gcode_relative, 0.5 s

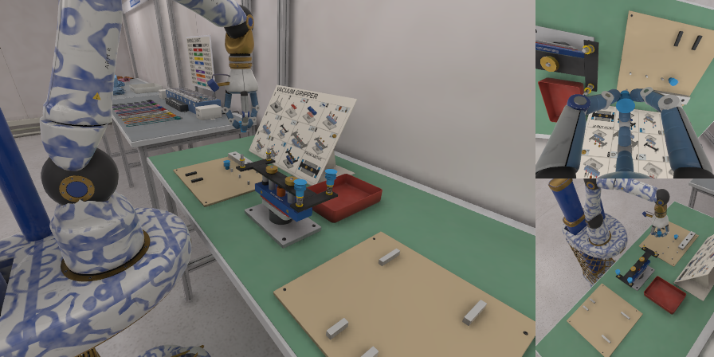R 457 129 1066, 0 0 -100, 34 94 0, 18, tips 0 -16 146, 15 9 146, -15 9 146. Base. Camera 92 -544 1269, 49 75 -44, 83 -56 -1

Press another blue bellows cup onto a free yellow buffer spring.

G91 G1 X32.2 Y-68.0 Z-9.3 A0.0 B0.0 C0.0 S3.1
